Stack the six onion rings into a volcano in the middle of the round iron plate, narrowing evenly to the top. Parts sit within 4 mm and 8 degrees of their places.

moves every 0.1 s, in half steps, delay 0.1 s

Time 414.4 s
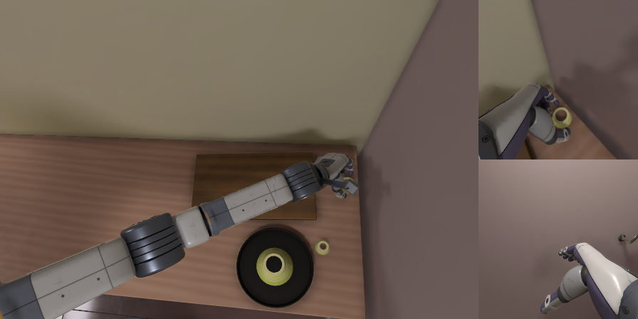C566 R475594137565508575576492435096t515488623i521606624m504606625r487607622l472604602e406671097 L550710324542589482461500408033t515487624i515421625m506456574r490459565l478461560e446650275

Lt500496500i500506500m500500498r500500498l501500498
Lt500498500i500502500m500500501r500501500l501500500
Lt500499500i500498500m500500501r500501501
Lt500501500l500500501
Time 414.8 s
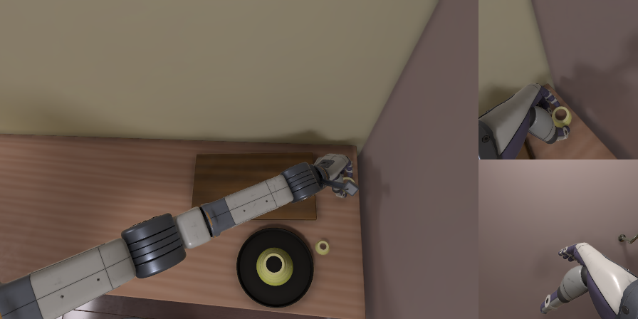C566 R475594137565508575576492435096t515488623i521606624m504606625r487607622l472604602e406671097 L550711324542589482461500408029t515484624i515423625m506457574r490460565l479461559e447649275

Lt500496500i500504500r500500501
Lt500495500i500505500
Lt500495500
Lt500495500i500504500
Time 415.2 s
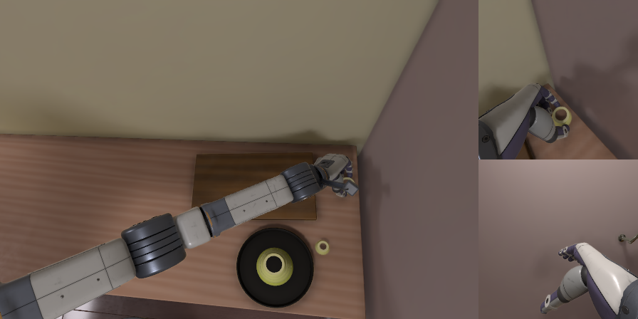C566 R475594137565508575576492435096t515488623i521606624m504606625r487607622l472604602e406671097 L550711324542589482461500408024t516480625i515426625m506456574r490460566l479461560e447649275

Lt500499500i500501500
Lt500497499i501503499m500500499r500500499l500500499
Lt500495499i501505499m500500497r500500497l500500497
Lt500494499l501500497
Li500505500m500500497r500500497
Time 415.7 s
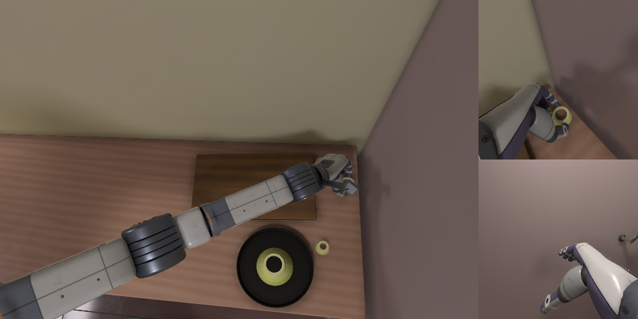C566 R475594137565508575576492435096t515488623i521606624m504606625r487607622l472604602e406671097 L550711324542589482461500408023t516479624i516427625m506456572r490460564l479461557e447649275

Lm500500497r500500497l501499498
L500498500m500500497l500500498
L500486500i500506499m500500497r500499498l500500498
L497472498
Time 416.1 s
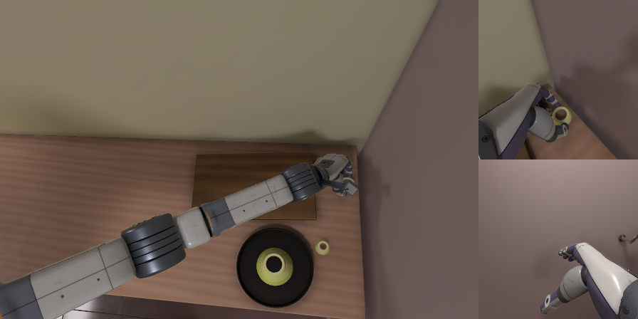C566 R475594137565508575576492435096t515488623i521606624m504606625r487607622l472604602e406671097 L550710324542589482461500408022t515479624i515428625m506456568r490460561l479461555e446650275

L485458486
L469452469t501494499m500500499r500499499l500499499
L451456446500502500500
L435466430500504500500e408558516
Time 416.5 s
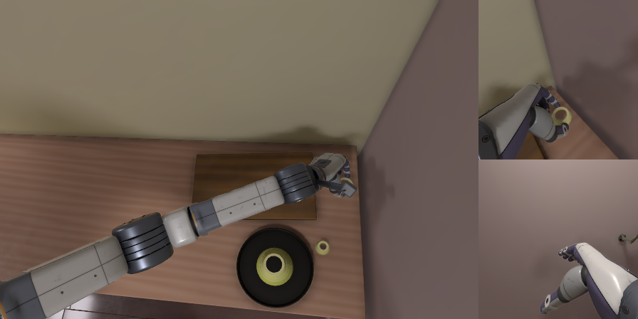C566 R475594137565508575576492435096t515488623i521606624m504606625r487607622l472604602e406671097 L544700318542589483461501408022t516479624i515428625m506456567r490459560l478460554e434660278

L425474423
L424474421500504500500
L424476421
L426478422497504501500
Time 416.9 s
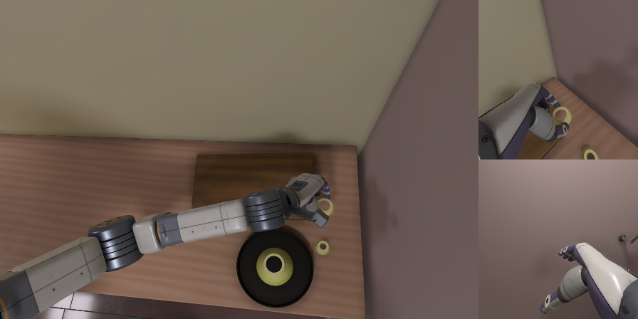C566 R475593137565508575576492435096t515488623i521606624m504606625r487607622l472604602e406671097 L528695301542589482459501409021t516478624i515428625m506456567r490459559l478460554e416670279

L426478422497506501500e435526495
L426478422e438522495
L427482420499504502500e442522488
L429486424e445520483
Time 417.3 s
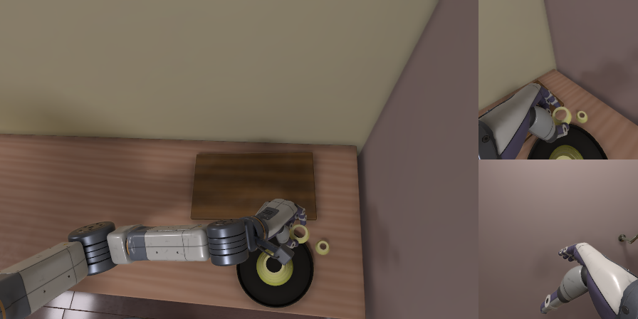C566 R475594137565508575576492435096t515488623i521606624m504606625r487607622l472604602e406671097 L514690287541589481457501410021t516478624i515428625m506456567r490459559l478460554e405674278

L437496431500504500500
L449504445
L472506469
L490504487
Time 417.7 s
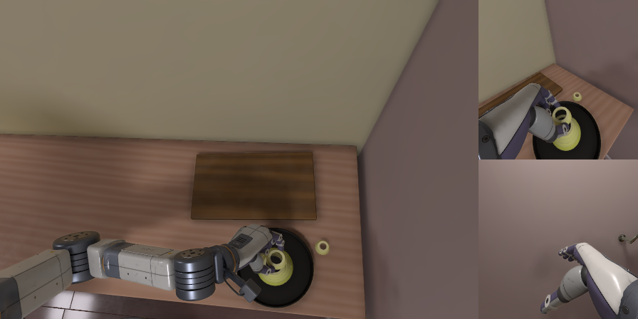C566 R475593137565508575576492435096t515488623i521606624m504606625r487607622l472604602e406671097 L501689273541589480455501411021t516478624i515428625m506456567r490459559l478460554e393679273

hold
hold
hold
Lt499495499
L500502500
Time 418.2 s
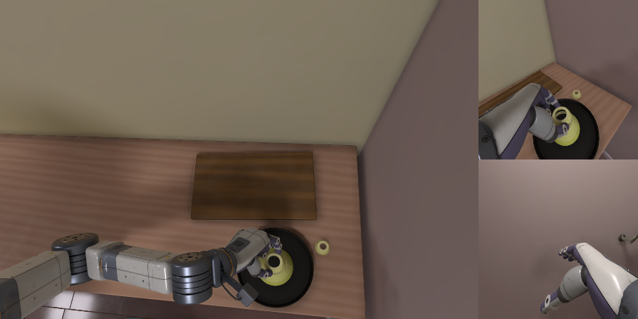C566 R475594137565508575576492435096t515488623i521606624m504606625r487607622l472604602e406671097 L501690272541589480455501411021t516478624i515428625m506456567r490459559l478460554e393679273

L500514500499500502500
L500528500
L500526500
L500516500
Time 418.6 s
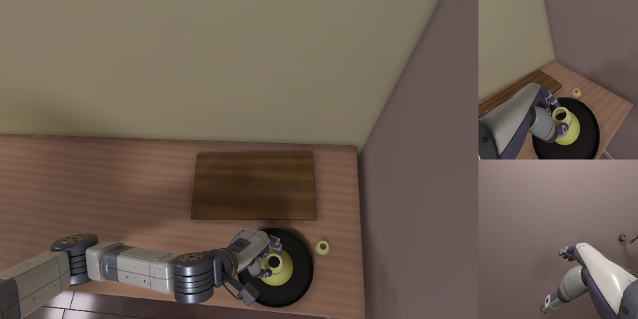C566 R475594137565508575576492435096t515488623i521606624m504606625r487607622l472604602e406671097 L501693272540589479455500411021t514478624i515428625m506456567r490459559l478460554e392679272

hold
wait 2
Lt501497500i501503500
Lt500499500i500501500
Lt500502500i500498500
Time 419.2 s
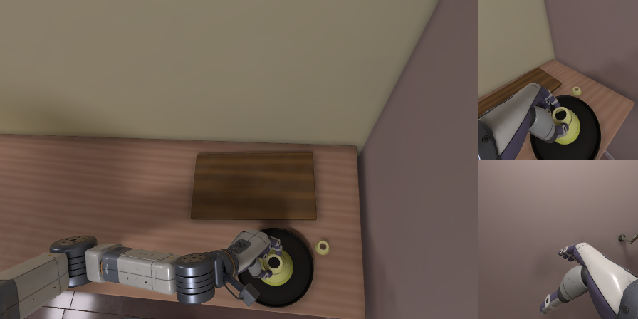C566 R475594137565508575576492435096t515488623i521606624m504606625r487607622l472604602e406671097 L501695272540589479455500411022t515479624i515428625m506456567r490459559l478460554e391679272

Lt500504500i500496500
Lt500507500i500493500m500500502r500500502l500500501
L500502500i500495500m500500505r500500503l500501503
Lm500500506r500500503l500501504
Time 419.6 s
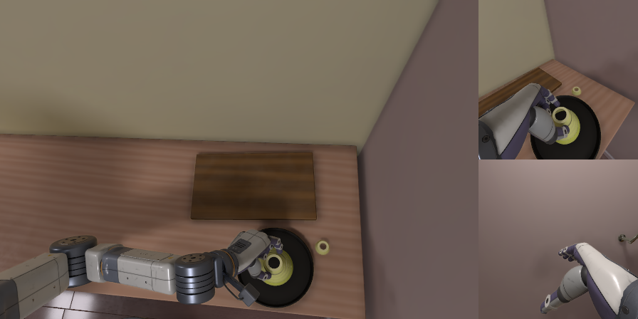C566 R475594137565508575576492435096t515488623i521606624m504606625r487607622l472604602e406671097 L501695272540589479455500411031t514485624i515421625m506456569r490459561l478460555e391679272

Ll501501504
L500492500m500500503r500500502
L500478500r500500502
L510462504500498500500l500500501e523492512
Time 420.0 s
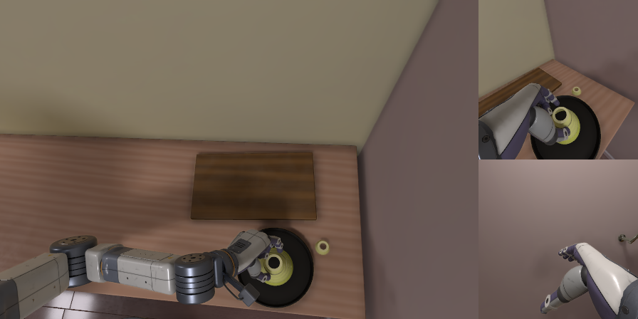C566 R475594137565508575576492435096t515488623i521606624m504606625r487607622l472604602e406671097 L501693272540589479455500411033t514486624i515421625m506457574r490459564l479461559e392679272

L524452510502496501500r500500502e544488516
L547466519502494501500r500501501
L573502531501490503500r500501501
L588534536501488503500
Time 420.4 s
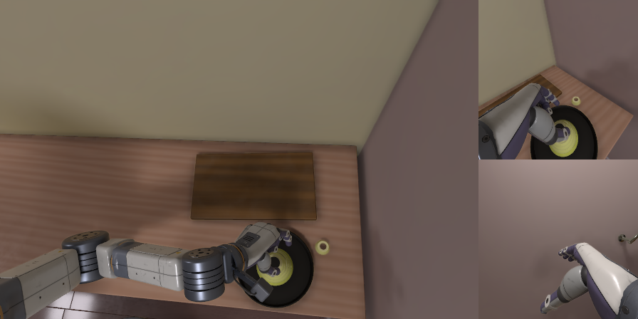C566 R475593137565508575576492435096t515488623i521606624m504606625r487607622l472604602e406671097 L508686276541590482458500409033t514486624i515421625m506457574r490459565l479461560e400677274

L588550536501488503500
L574556532502490501500
L557556526502492501500
L537542516
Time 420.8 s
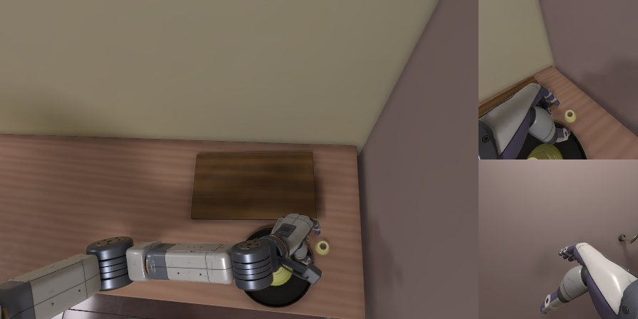C566 R475594137565508575576492435096t515488623i521606624m504606625r487607622l472604602e406671097 L526698284540591485466500406033t514486624i515421625m506457574r490460566l479461560e417675269

L519522507
L506508501501498498500
hold
hold
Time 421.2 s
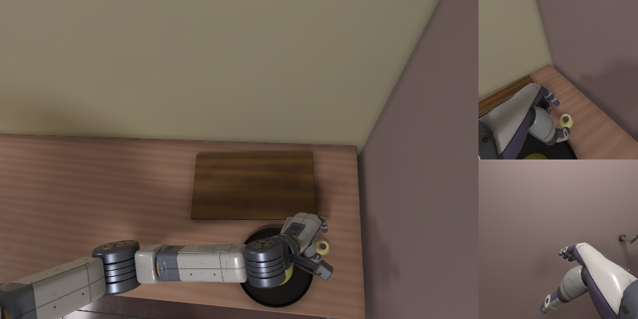C566 R475593137565508575576492435096t515488623i521606624m504606625r487607622l472604602e406671097 L529701285540591486467500406033t514486624i515421625m506457574r490460566l479461560e419675268

hold
hold
L506520499t500495500i500505500e503498502
L511540497
L509544496t500495500i500505500
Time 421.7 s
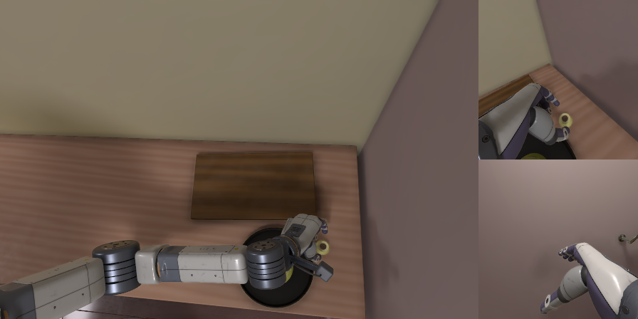C566 R475594137565508575576492435096t515488623i521606624m504606625r487607622l472604602e406671097 L530705284540591486467500405028t515483624i515424625m506457574r490460566l479461560e419675268

L504536498t500499500
L502522501t501495499i501506499m500500498r500500498l500500498
L499510502t500499500i500502500m499500500r499500500l501500500
Lt501495499i501505499m500500498r500500499l500500499
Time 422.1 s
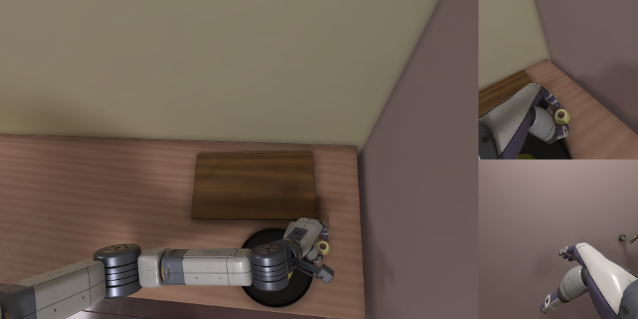C566 R475594137565508575576492435096t515488623i521606624m504606625r487607622l472604602e406671097 L530711284540591486467500406022t515479624i516429625m506457573r490460565l479461559e419676267

Lt500501501i499498501m500500501r500500501l500500501
Lr500500501
Lm500500502
Lt500495500i500506500
Lt500494500i500507500
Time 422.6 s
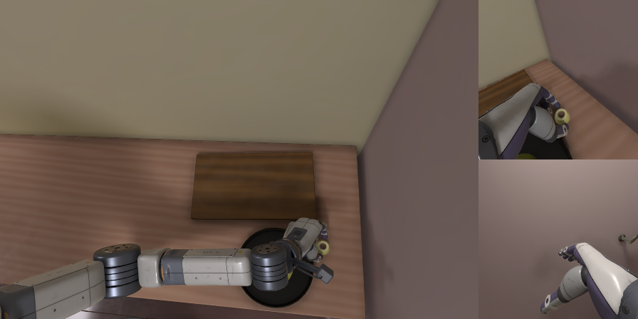C566 R475594137565508575576492435096t515488623i521606624m504606625r487607622l472604602e406671097 L530711284540590486467500405023t515479625i515427626m506457574r490460566l479461559e419676267

Lt500494500i500508500
Lt500495500i501508500
Lt500496499i501506498m500500499
Lt500495499i501506498m500500497r500500497l500500498
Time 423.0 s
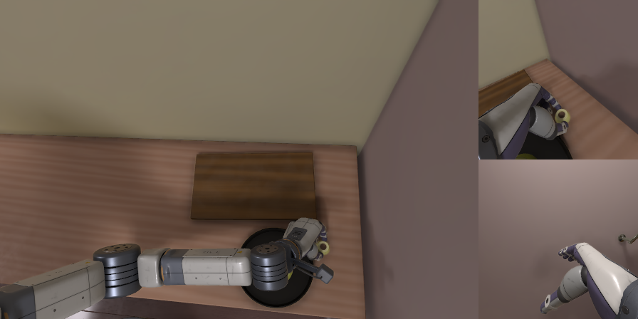C566 R475594137565508575576492435096t515488623i521606624m504606625r487607622l472604602e406671097 L530710284540590486467500405015t515475625i515434626m506457574r490460566l479461560e419676267

Li500504498l501500497
Lm500500497r500500497
Lm500500497r500499498l501499498
Lr500499498
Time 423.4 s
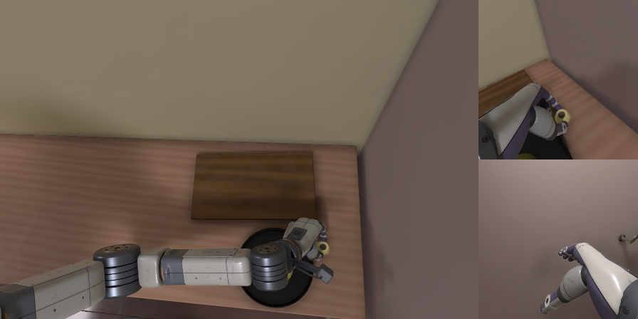C566 R475594137565508575576492435096t515488623i521606624m504606625r487607622l472604602e406671097 L530711284540591486467500406015t515475625i515434625m506457570r490459562l479460556e419676267

L501498498
L500490500
L500476500
L497458501500502500500
L492444498500504500500
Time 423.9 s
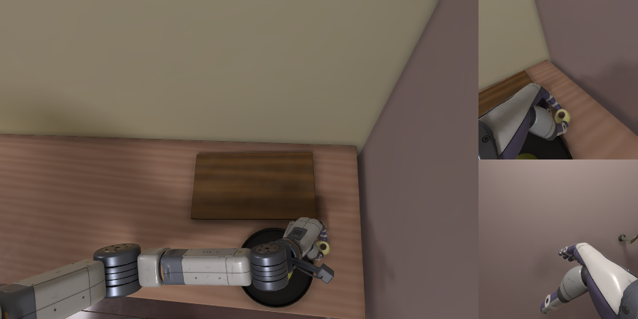C566 R475594137565508575576492435096t515488623i521606624m504606625r487607622l472604602e406671097 L530707284540591486467500406015t515475625i515434625m506457569r490459561l479460556e419675267

L475436491500506500500
L458434484500508500500e473498525
L439438477500508500500
L427448474500508500500
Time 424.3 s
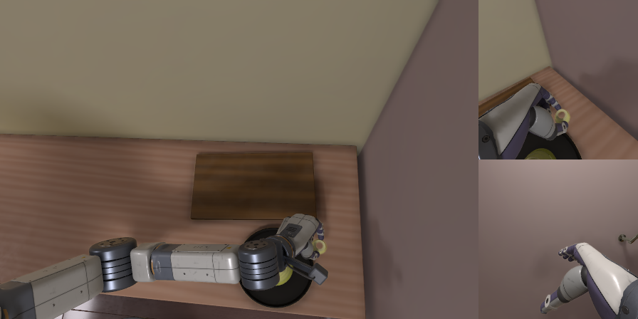C566 R475594137565508575576492435096t515488623i521606624m504606625r487607622l472604602e406671097 L524693282540590485463501407015t515475625i515434625m506457569r490459561l479460556e414675272

L420462470500508500500
L421474468500508500500
L430488473499508502500t501494498i501505499m500499499r500499499l500500499
L443500479499506502500t501492498i501507499m500499498r500499498e448504508
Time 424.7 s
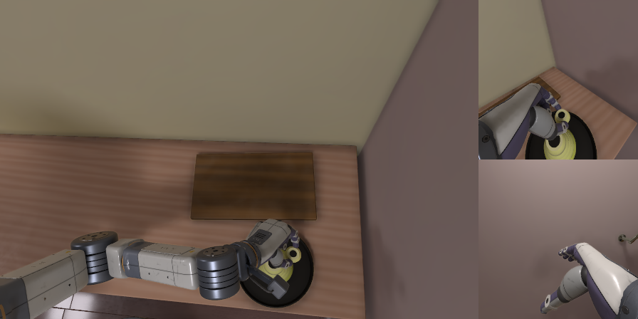C566 R475594137565508575576492435096t515488623i521606624m504606625r487607622l472604602e406671097 L507686275539590483458501409015t515475625i515434625m506457569r490459561l479460556e401677274

L465504488l500500498
L485504493t500495499i501506499l500500499
hold
Lm500500501r500500501
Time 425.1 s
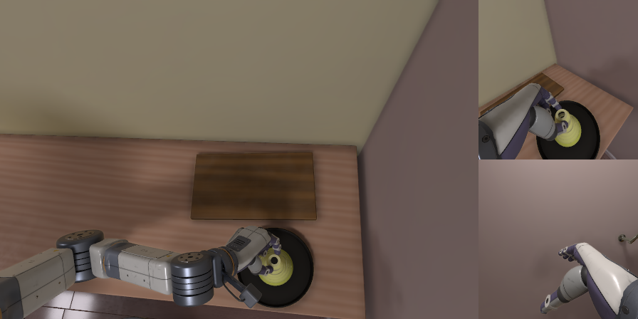C566 R475593137565508575576492435096t515488623i521606624m504606625r487607622l472604602e406671097 L500686273538591482456500410015t515474624i515434626m506456567r490458559l479460554e396678274

Li500505499l500500501
hold
L500502500
L500514500
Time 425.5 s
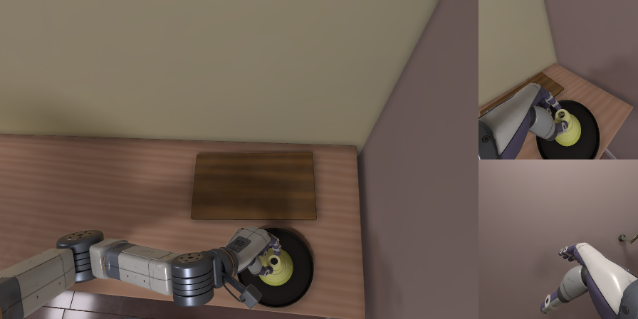C566 R475594137565508575576492435096t515488623i521606624m504606625r487607622l472604602e406671097 L500686273538591482456500410015t515474624i515434626m506456568r490458560l478460555e396678274

L499528502
L499526502
L500516500
hold
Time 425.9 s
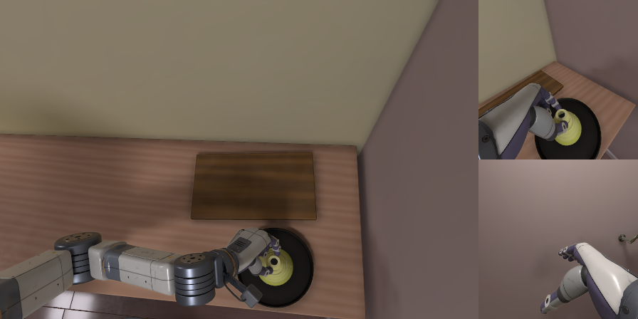C566 R475594137565508575576492435096t515488623i521606624m504606625r487607622l472604602e406671097 L500691273538591482456500410015t515474624i515434626m506456568r490458560l478460555e394679273

L500502500
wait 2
Lt500498499i500503499
Lt500499500i500500501
Lt500502500i500498500
Lt500504500i500496500
Lt500510500i500489499m500500502r500501501l500500501
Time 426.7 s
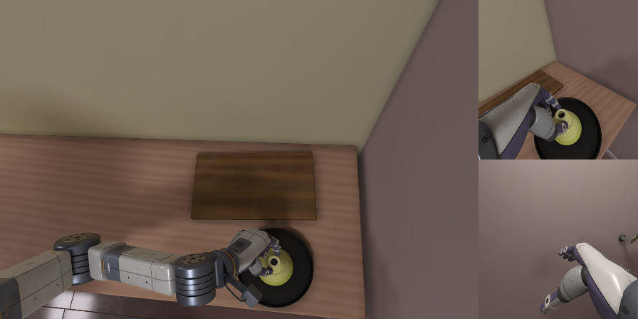C566 R475594137565508575576492435096t515488623i521606624m504606625r487607622l472604602e406671097 L500691273538591482456500410017t515476624i515432626m506456568r490458560l478460555e394679273

L500502500t500507500i500491499r500501503l500500502
Lt500503500i500495499m500500502r500502503
Lm500501504r500501503l500500502
L500492500i500501500
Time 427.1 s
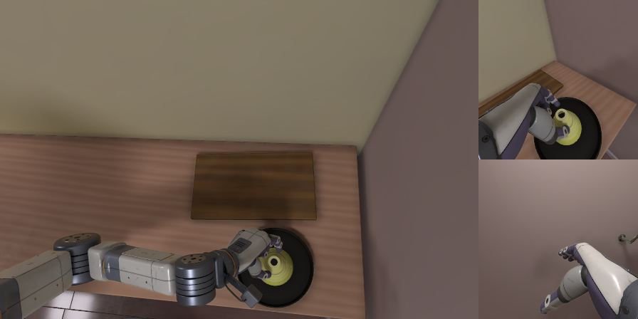C566 R475594137565508575576492435096t515488623i521606624m504606625r487607622l472604602e406671097 L500692273538591482456500410029t515483624i515423625m506456570r490460563l478460557e394679273

L500480500m500500503r500500502l500500502
L494464501499500497500l501501502
L486450503499500494500
L467442508497500493500e481492516
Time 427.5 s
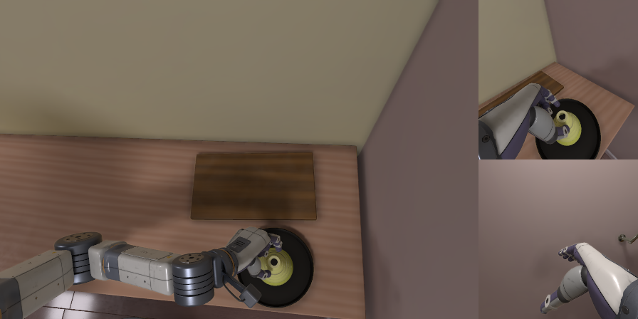C566 R475594137565508575576492435096t515488623i521606624m504606625r487607622l472604602e406671097 L500686273539590481456501410028t515482624i515424625m506456574r490460566l479461559e395678274

L442444511494500491500e455492517
L432452512495500490500e435496510
L433464513496500491500e433498501
L452478510497500493500e450498497
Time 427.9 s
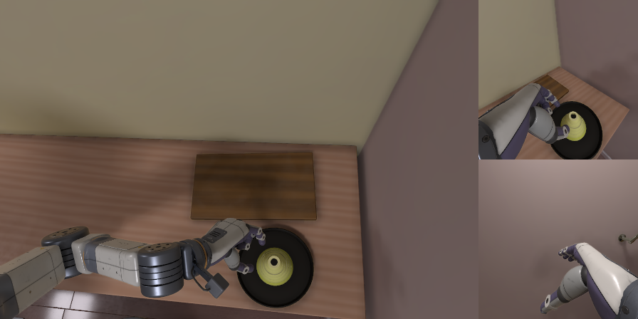C566 R475593137565508575576492435096t515488623i521606624m504606625r487607622l472604602e406671097 L488675275545586478456501410028t515482624i515424625m506456574r490460566l479461560e383677276

L476492504
L494498501
L500500500
hold
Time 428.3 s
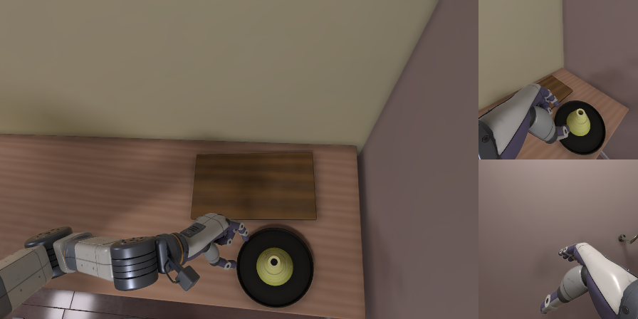C566 R475594137565508575576492435096t515488623i521606624m504606625r487607622l472604602e406671097 L483673276547585477456500410028t515482624i515424625m506456574r490460566l479461560e379677276

hold
hold
hold
hold
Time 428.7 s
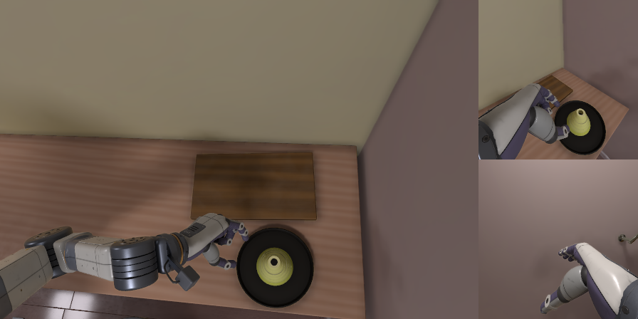C566 R475593137565508575576492435096t515488623i521606624m504606625r487607622l472604602e406671097 L483673276547585477456501410028t515482624i515424625m506456574r490460566l479461560e379677276

hold
hold
hold
hold
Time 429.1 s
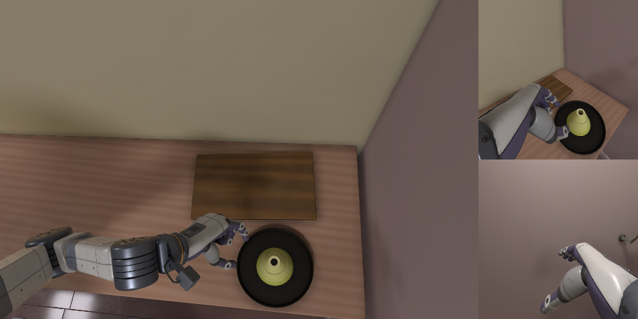C566 R475594137565508575576492435096t515488623i521606624m504606625r487607622l472604602e406671097 L483673276547585477456500410028t515482624i515424625m506456574r490460566l479461560e380677276

hold
hold
hold
hold
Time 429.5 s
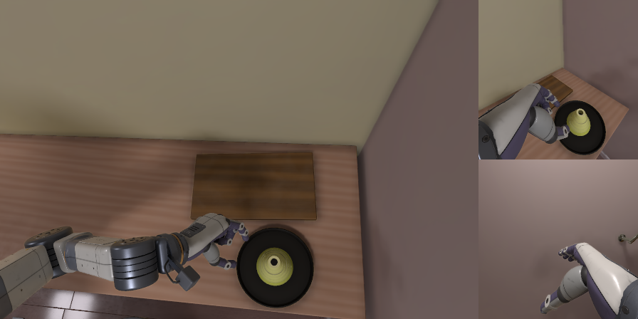C566 R475594137565508575576492435096t515488623i521606624m504606625r487607622l472604602e406671097 L483673276547585477456500410028t515482624i515424625m506456574r490460566l479461560e380677276

done
